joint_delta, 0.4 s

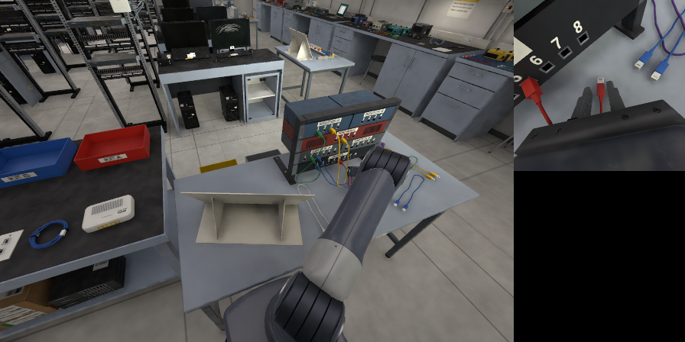R joints 58 75 50 57 25 -77, 516 -586 30, 62 -33 -71, -46 -89 1, 29. Torso joints 525. Base. Head -20 45. Camera 17 123 753, 66 -24 -71, -34 -94 0

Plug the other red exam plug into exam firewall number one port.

R499511494509497491500
